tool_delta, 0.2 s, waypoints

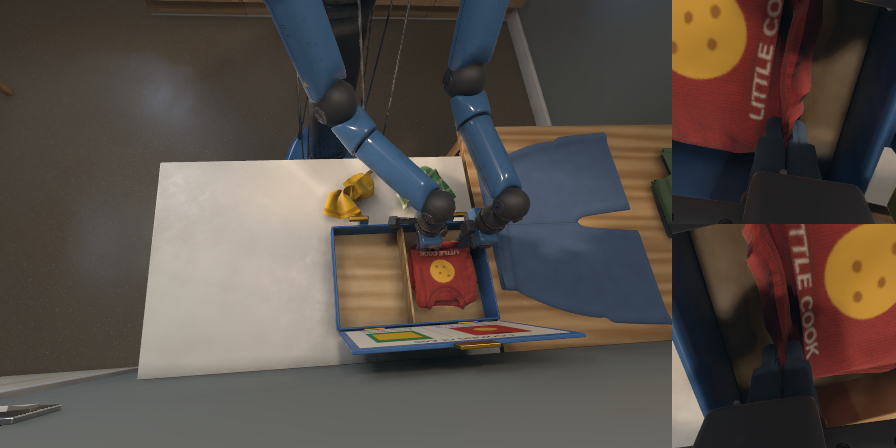R 306 903 246, 14 98 -12, 6 -12 -99, 6. L 421 901 252, -10 99 -13, -6 13 99, 6. Base. Camera 947, 7 95 31, 100 -7 0

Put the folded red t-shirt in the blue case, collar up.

R500499499500500500498 L500501500499500500497 B500500500
